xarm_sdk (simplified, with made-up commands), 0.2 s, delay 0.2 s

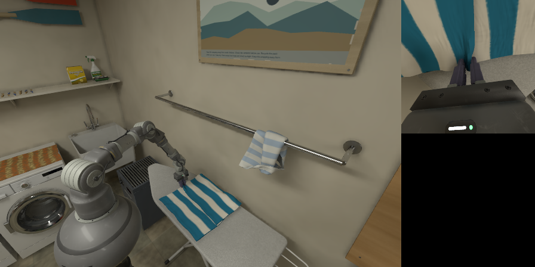R 490 -285 899, 3 -2 -100, -66 75 -4, 16. Camera -493 -482 1831, 89 5 -46, 3 -100 -3
arm.set_servo_cartesian([489.9, -285.3, 898.6, -177.8, 0.3, -138.7])
arm.set_gripper_position(141)

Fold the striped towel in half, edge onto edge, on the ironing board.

arm.set_servo_cartesian([490.0, -286.0, 901.9, -177.6, 0.3, -138.7])
arm.set_gripper_position(40)
